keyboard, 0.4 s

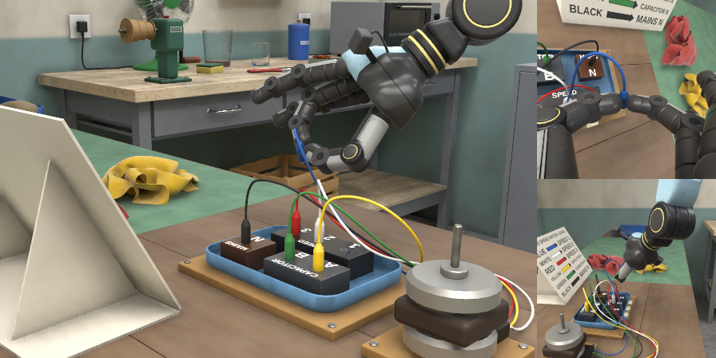R 45 181 865, -77 63 2, -37 -48 80, 4, tips 0 -18 158, 30 95 176, 0 10 161, -30 95 177. Base. Camera 333, 0 25 97, 100 -1 0

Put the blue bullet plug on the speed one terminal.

> d24 f8 s37 k15 e15 j8 x4
